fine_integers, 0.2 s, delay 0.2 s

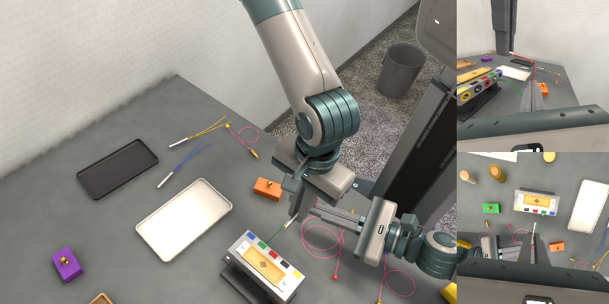R 546 94 178, 0 0 -100, 33 -94 0, 8. L 481 62 99, 52 -83 -18, -78 -55 29, 0. Base. Camera 830 351 797, -29 -57 -77, -89 45 0
54626,9439,17834,30949,5299,40,812,48124,6225,9907,18338,-6808,12871,0,0,0,0

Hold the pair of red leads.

54718,9532,10095,30946,5390,66,35,46106,7009,6848,19932,-5458,11632,0,0,-1,0
